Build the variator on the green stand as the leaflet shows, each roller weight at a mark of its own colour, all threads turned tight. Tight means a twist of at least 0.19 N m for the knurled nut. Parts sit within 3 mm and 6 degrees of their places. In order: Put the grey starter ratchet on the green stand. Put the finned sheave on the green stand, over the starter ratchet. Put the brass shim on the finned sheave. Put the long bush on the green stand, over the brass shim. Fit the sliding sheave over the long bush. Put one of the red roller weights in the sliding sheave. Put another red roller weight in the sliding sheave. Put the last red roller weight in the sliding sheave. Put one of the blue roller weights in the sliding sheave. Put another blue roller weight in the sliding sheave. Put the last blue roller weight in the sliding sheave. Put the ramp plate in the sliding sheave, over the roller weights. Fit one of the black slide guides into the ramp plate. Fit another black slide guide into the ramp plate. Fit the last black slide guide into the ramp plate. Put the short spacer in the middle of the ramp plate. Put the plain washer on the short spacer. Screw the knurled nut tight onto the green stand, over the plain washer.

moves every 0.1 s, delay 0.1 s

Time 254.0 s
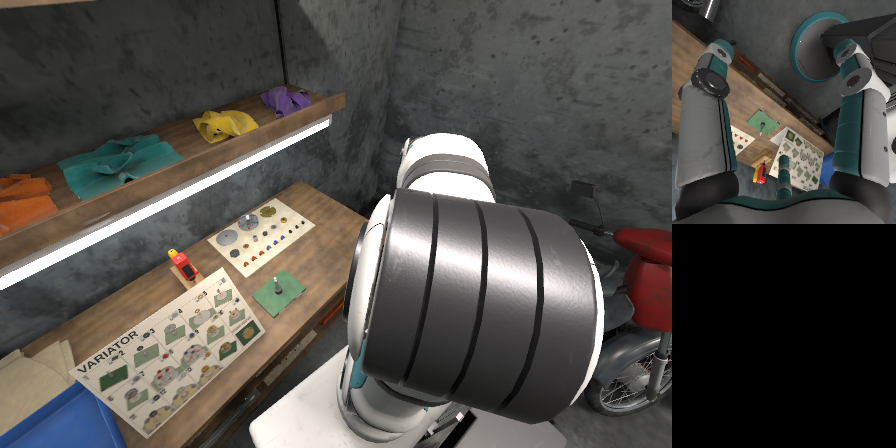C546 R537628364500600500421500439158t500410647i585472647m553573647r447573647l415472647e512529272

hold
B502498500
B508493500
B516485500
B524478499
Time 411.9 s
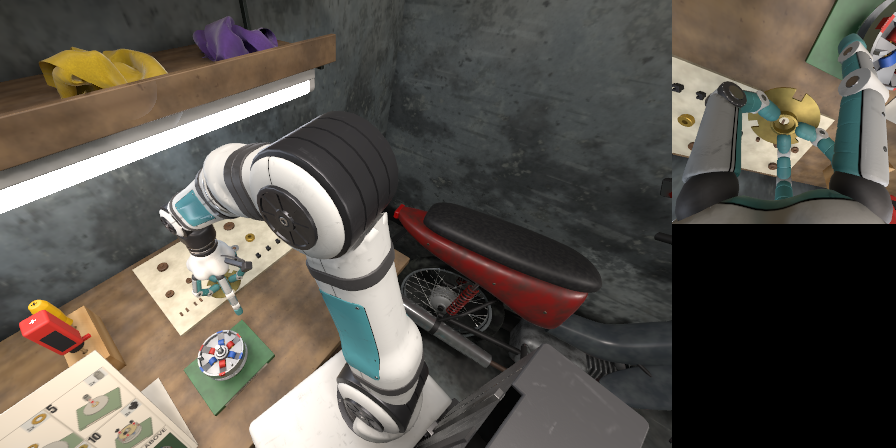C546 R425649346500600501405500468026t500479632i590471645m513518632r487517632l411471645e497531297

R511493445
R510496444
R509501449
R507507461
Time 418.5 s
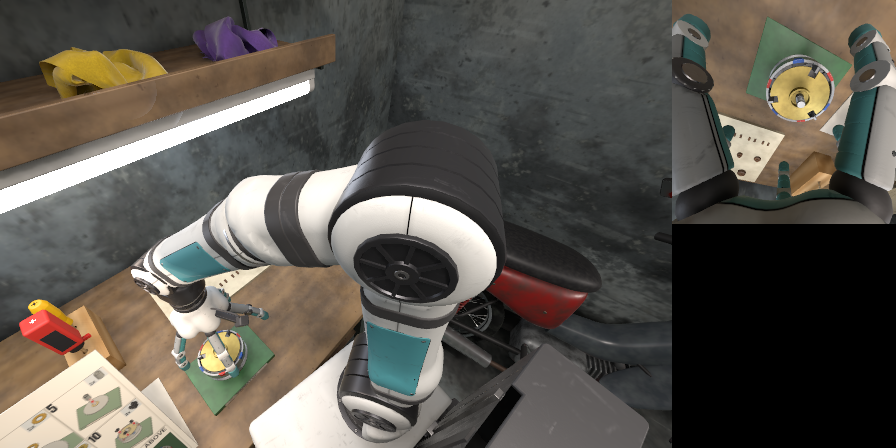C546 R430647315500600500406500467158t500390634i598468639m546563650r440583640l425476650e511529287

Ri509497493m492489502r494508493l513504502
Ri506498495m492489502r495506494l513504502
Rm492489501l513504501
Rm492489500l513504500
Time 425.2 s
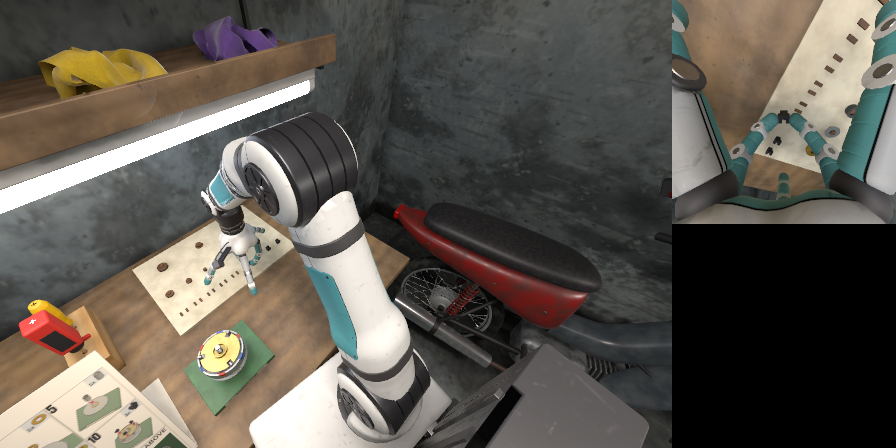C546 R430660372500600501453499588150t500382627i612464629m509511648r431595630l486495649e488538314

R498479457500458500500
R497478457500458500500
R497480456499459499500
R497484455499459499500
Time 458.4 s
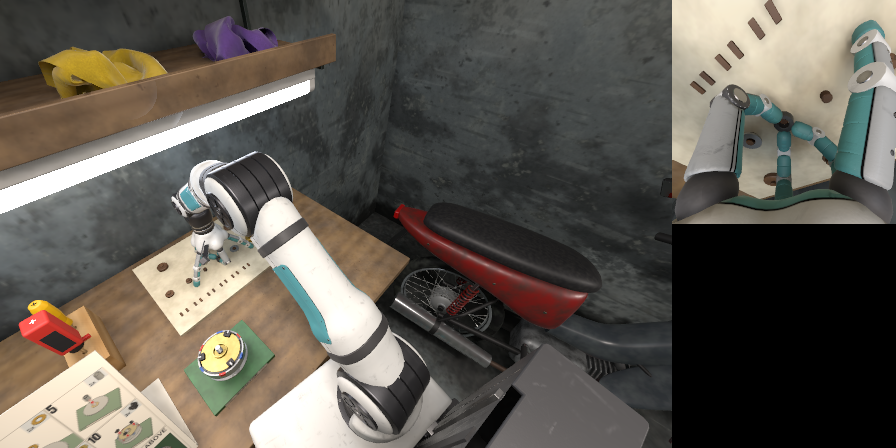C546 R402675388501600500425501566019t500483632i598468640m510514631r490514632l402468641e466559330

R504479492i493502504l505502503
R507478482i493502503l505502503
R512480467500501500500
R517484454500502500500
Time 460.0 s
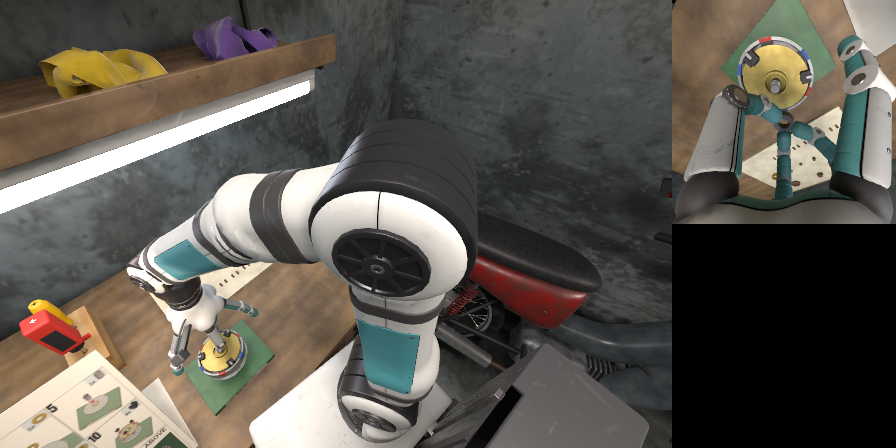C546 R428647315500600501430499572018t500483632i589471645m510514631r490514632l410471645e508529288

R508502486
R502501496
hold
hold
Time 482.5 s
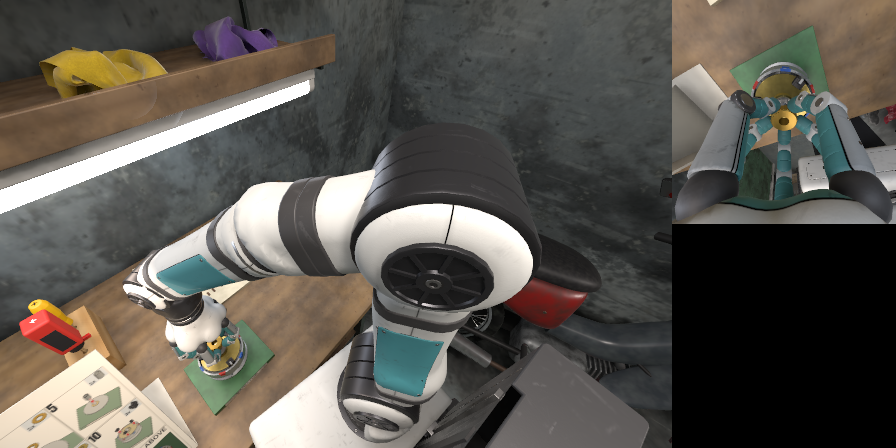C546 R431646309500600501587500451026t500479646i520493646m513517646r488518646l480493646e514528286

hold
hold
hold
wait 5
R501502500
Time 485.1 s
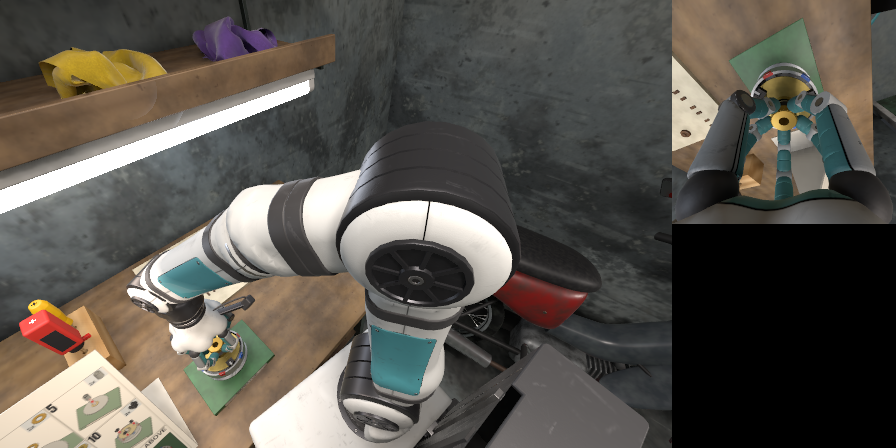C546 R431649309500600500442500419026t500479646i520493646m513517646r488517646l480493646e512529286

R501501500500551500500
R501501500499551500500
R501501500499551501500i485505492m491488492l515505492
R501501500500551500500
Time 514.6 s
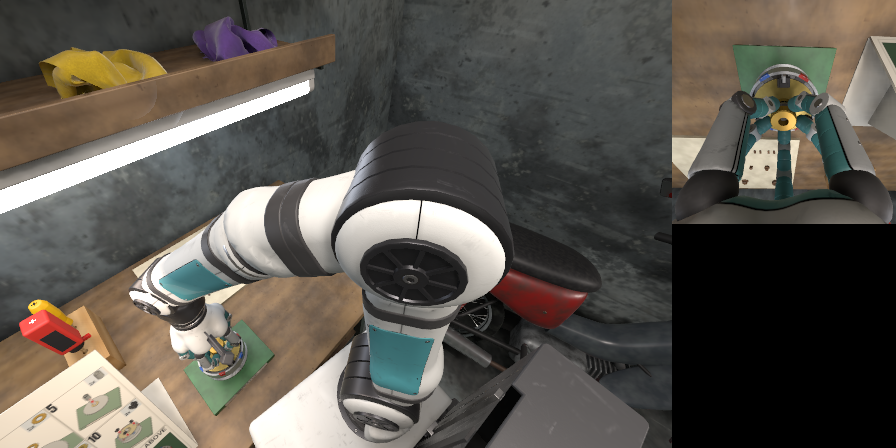C546 R431650309500600500401500515029t500478647i521493647m513518647r487519647l478493647e511529286

R501500501500552500500t500512493i483506490m489485489r510485490l519505489
R501499500500552500500m489485490l518505490
R501499500500552500500r509486491
R501499500500552501500
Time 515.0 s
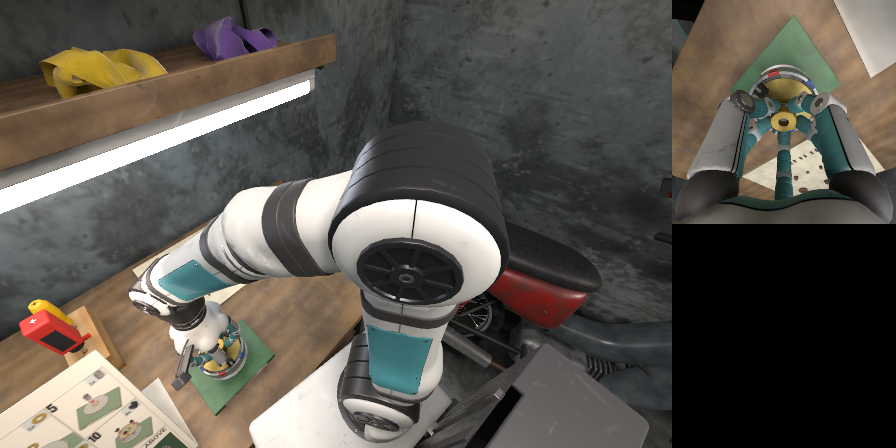C546 R431651309501600501441500581026t500479646i520493646m513517646r487518646l479493646e511529286

R502499500500552501500
R502499500500549500500
R501498500500540500500
R502498500500532500500
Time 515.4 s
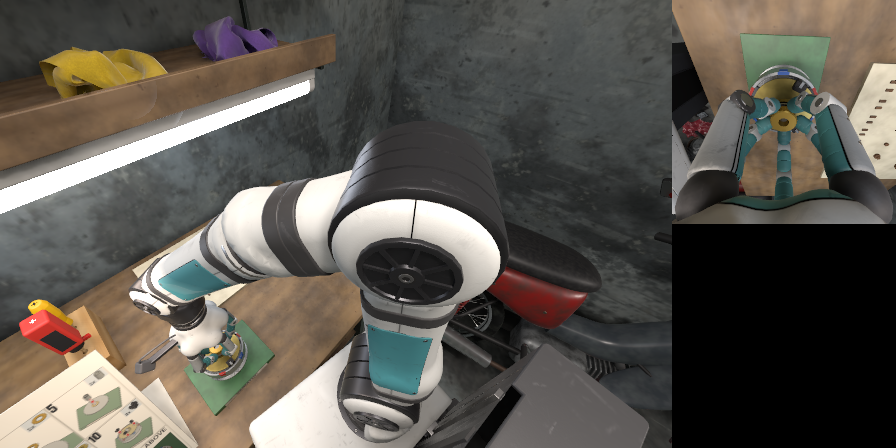C546 R431651309501600500513500599026t500479646i520493646m513517646r487518646l479493646e511529286

R502499500500528500500
R501499500500528500500i484508491m487487491r508486492l518503491
R501498500500529501500
R501498500500529501500m485488490r506485492l518500491
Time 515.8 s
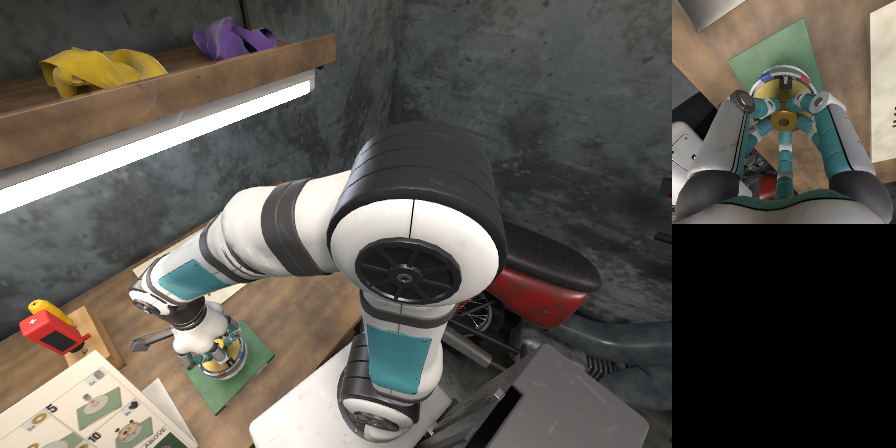C546 R431651309501600500554500584026t500479646i519492646m514515646r490519645l479496646e511529287

R501498500500528500500i485510491r504484492l519498491
R501498500500525500500i486512491m483490490r503483492l519496491
R501498500500515500500
Ri487514490m482491490r502482492l520494490
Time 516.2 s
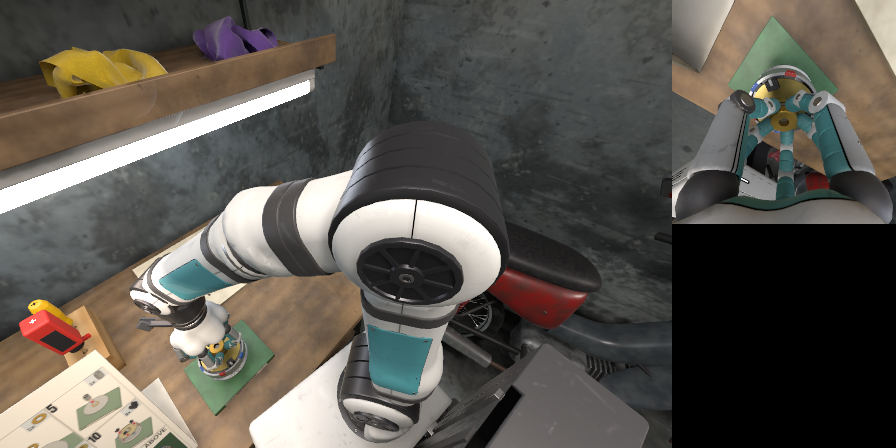C546 R431651309500600500581500558026t500479646i519490646m515514646r491520645l479497646e511529286

hold
Ri487516490m481492490r500481492l521492490
hold
Rt500510495i487512491m484490491r503484493l519495491
Rt500504498i494505497m493496497r501493497l508499497
Rt500499500i500499500m500501500r501500500l500501500
Rr499500500l500499500
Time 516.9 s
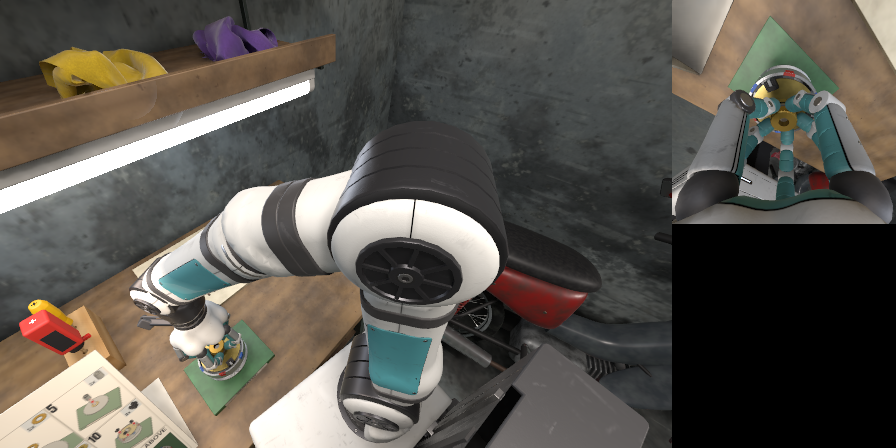C546 R431651309500600500582500558027t500478646i519490646m516514646r491520646l478498646e511529286

Rt500499500i501500500m500501500r499500500l500499500
Rl500498500
R501497500t500498499i502500499m500502499r498501499l499498499
R502490500t500495499i507499499m503506499r495504499l494496499
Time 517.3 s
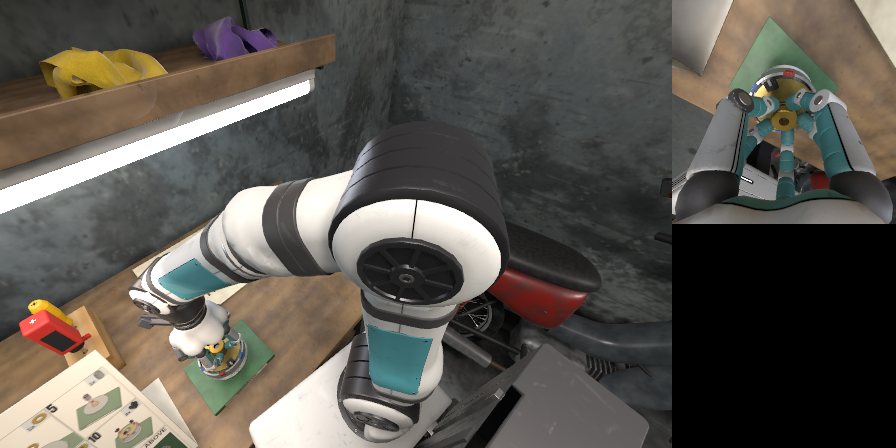C546 R431650309500600500582500557030t500477646i521489646m517516647r490522646l477497647e511529286

R502482500t500490501i511499500m505512500r490507500l490493500
R501475503t500488501i513499501m505513501r489508501l489493501
R500471508t500487501i513498501m505512501r490509501l489494501
R498471518t500488500i512497500m505510500r492509500l489495500
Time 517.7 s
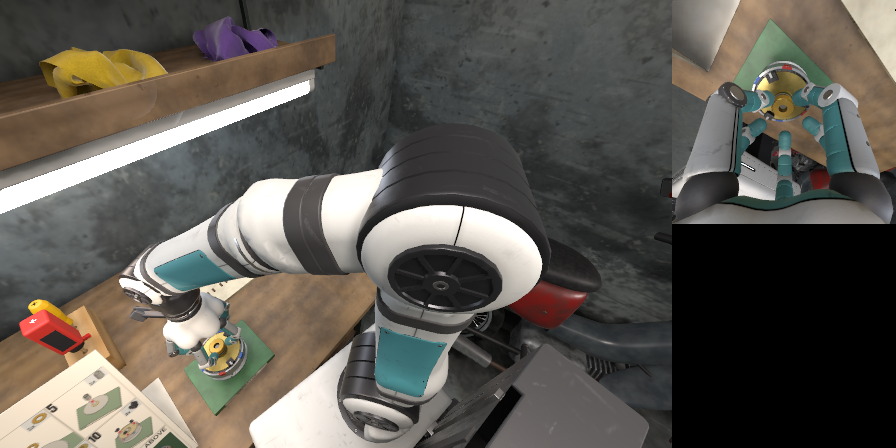C546 R431642310500600500582500557052t500466646i531489646m521527646r481528646l467490646e515528285

R497474527t500491500i510497500m505508500r494508500l491496500
R497479529t500494500
R497483526
R498489517
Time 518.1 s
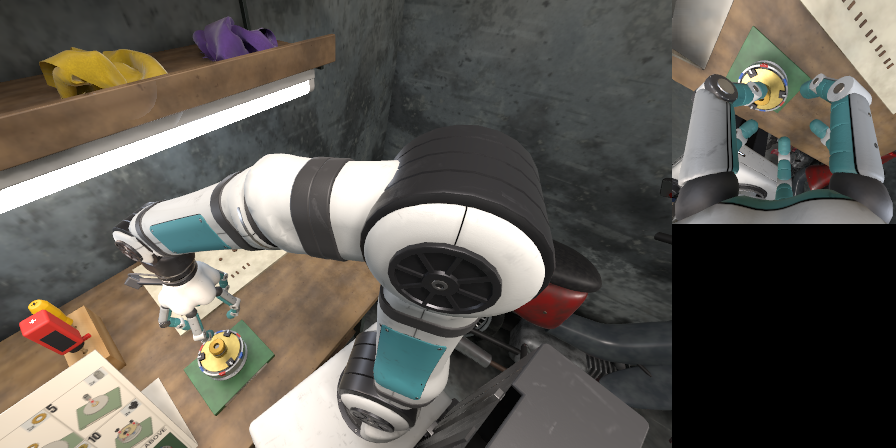C546 R429631321500600500583500556073t500455646i542486646m526536647r474536646l458486647e516528285

R500495507
hold
hold
hold
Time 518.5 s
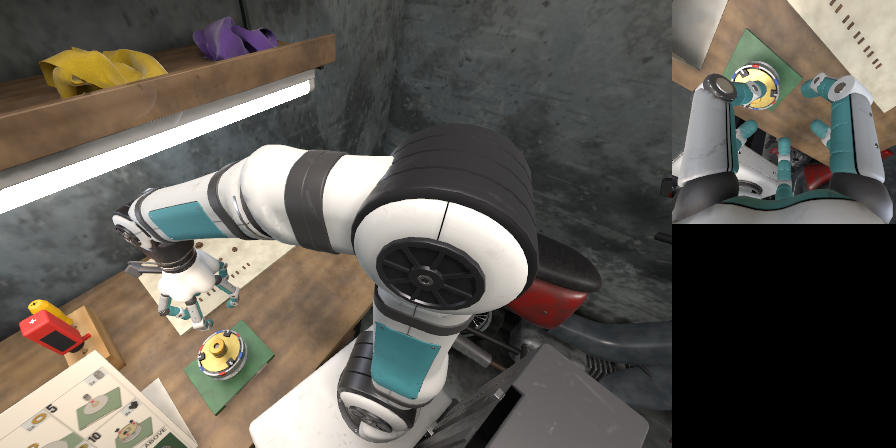C546 R429629324500600500583500556074t500454646i543485646m527536647r474537646l457486647e515528285

hold
hold
hold
hold
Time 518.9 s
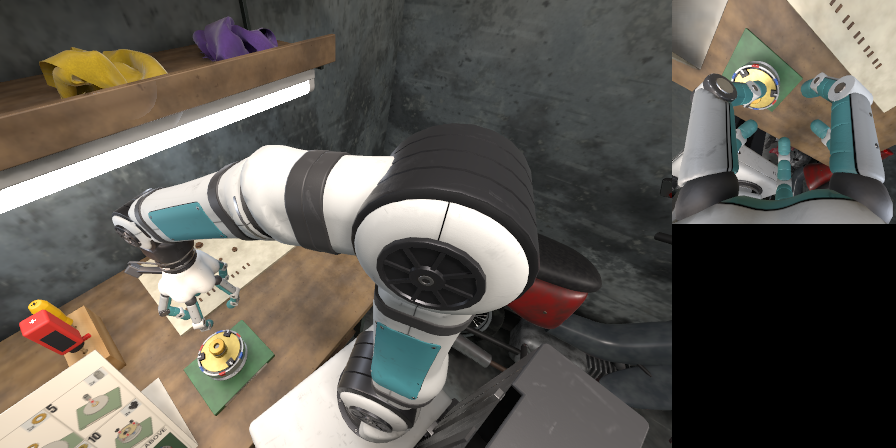C546 R429629324500600500583500557074t500454646i543485646m527536647r474537646l457486647e515528285

hold
hold
hold
hold
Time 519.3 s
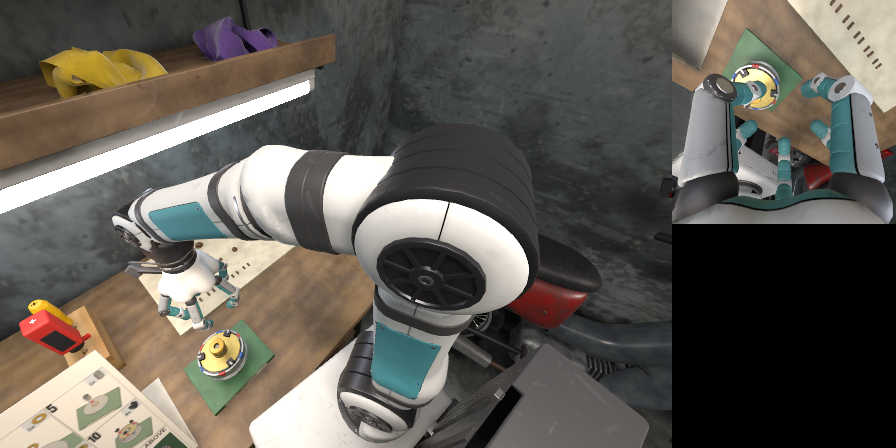C546 R429629324500600500583500557074t500454646i543485646m527536647r474537646l457486647e515528285

done
